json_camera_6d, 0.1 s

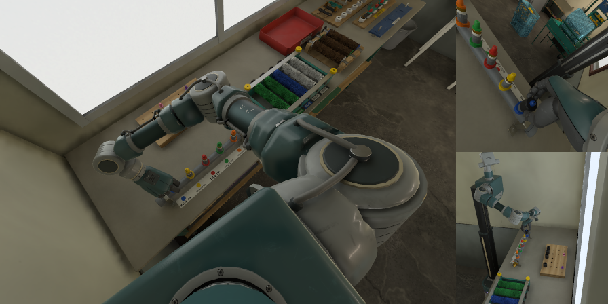R -211 120 648, 0 41 91, 92 35 -16, 24, tips 15 28 124, 25 67 126, 7 67 125, -10 41 59, -21 40 54. Base. Head -34 66. Camera 752, 0 -40 -91
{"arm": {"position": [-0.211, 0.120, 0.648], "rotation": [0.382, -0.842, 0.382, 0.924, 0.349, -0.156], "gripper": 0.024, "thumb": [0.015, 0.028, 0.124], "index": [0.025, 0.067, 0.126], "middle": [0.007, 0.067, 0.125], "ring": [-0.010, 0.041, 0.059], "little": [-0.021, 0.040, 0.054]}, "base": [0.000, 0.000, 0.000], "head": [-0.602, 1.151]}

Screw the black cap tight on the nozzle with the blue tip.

{"arm": {"position": [-0.211, 0.121, 0.648], "rotation": [0.766, -0.584, 0.269, 0.643, 0.700, -0.312], "gripper": 0.010, "thumb": [0.016, 0.041, 0.120], "index": [0.023, 0.059, 0.124], "middle": [0.006, 0.060, 0.123], "ring": [-0.010, 0.041, 0.057], "little": [-0.021, 0.041, 0.053]}, "base": [0.000, 0.000, 0.000], "head": [-0.602, 1.151]}
